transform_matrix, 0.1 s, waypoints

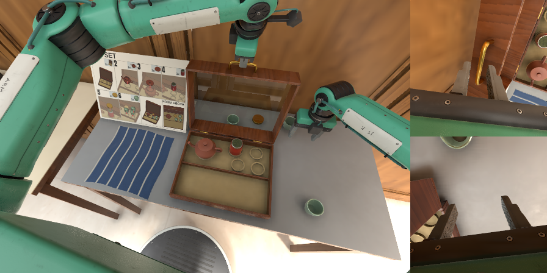R 655 -318 903, 0 1 -100, 11 -99 -1, 71. L 684 -54 1156, 38 4 -92, -92 -9 -38, 26. Base. Camera 193 -109 1507, 49 19 -85, 32 -95 -2
right matrix: 0.994 0.110 -0.003 0.655 0.110 -0.994 0.006 -0.318 -0.002 -0.007 -1.000 0.903; gripper: 0.071
left matrix: 0.103 -0.919 0.381 0.684 -0.995 -0.093 0.043 -0.054 -0.004 -0.383 -0.924 1.156; gripper: 0.026
base: 0.000 0.000 0.000

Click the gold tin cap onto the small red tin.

right matrix: 0.995 0.100 -0.009 0.655 0.100 -0.995 0.002 -0.318 -0.009 -0.003 -1.000 0.903
left matrix: 0.105 -0.921 0.375 0.685 -0.994 -0.094 0.048 -0.053 -0.009 -0.378 -0.926 1.143
base: 0.000 0.001 0.000
